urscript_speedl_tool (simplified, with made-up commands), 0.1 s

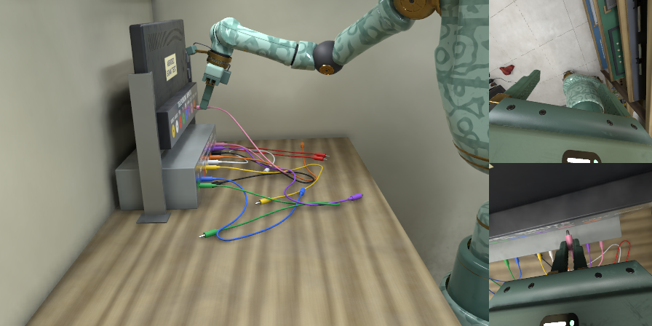R -129 257 1373, -37 93 2, 5 -1 100, 11. L 505 345 509, 0 100 0, -77 0 64, 110. Base. Camera 1230, -1 31 95, 100 5 0

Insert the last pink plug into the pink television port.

right: speedl(in_tool([0.020, 0.002, 0.007, 0.00, 0.00, 0.00]), a=5)
right: rq_move(255)
left: speedl(in_tool([0.000, 0.000, 0.000, 0.00, 0.00, 0.00]), a=5)
left: rq_move(0)
set_base([0.000, 0.000, 0.00])
